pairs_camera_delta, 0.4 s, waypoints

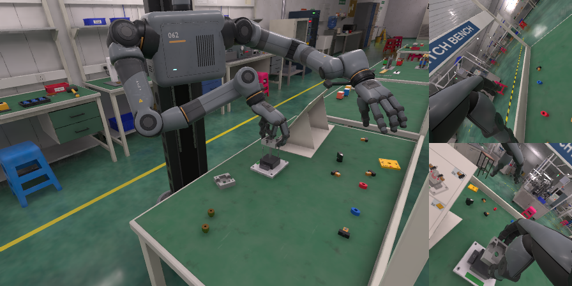R 201 -13 808, 6 89 46, 74 28 -62, 49, tips 17 12 124, 26 78 125, 6 78 125, -14 42 57. L 477 -52 690, 30 94 15, 11 -19 98, 96, tips 17 13 122, 29 -106 123, 6 -107 125, -18 -107 121. Base. Camera 1163, -5 -89 -46

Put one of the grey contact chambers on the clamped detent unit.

R: position x=-4 y=+3 z=-1 grip=-15 thumb thumb_x=+1 thumb_y=+19 thumb_z=-2 index index_x=-1 index_y=-10 index_z=-1 middle middle_x=+0 middle_y=-10 middle_z=-2 ring ring_x=+0 ring_y=+0 ring_z=+0 | L: position x=+0 y=+0 z=+0 index index_x=+0 index_y=+0 index_z=+0 middle middle_x=+0 middle_y=+0 middle_z=+0
